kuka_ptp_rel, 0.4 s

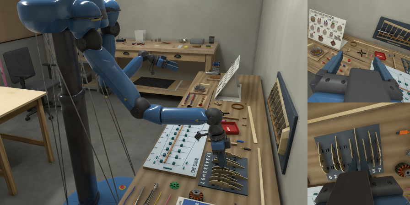R joints 15 32 65 0 -82 0, 660 -373 74, 25 -7 -97, -27 -96 0, 14. L joints 33 -15 144 34 -66 -28, 467 330 310, 94 0 -34, 0 -100 0, 94. Torso joints 732. Base. Camera 424 -1284 752, -6 92 -40, 100 6 -2

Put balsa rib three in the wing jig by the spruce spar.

R: PTP_REL {A1 -0.05, A2 0.48, A3 -2.33, A4 -0.02, A5 1.84, A6 0.05}
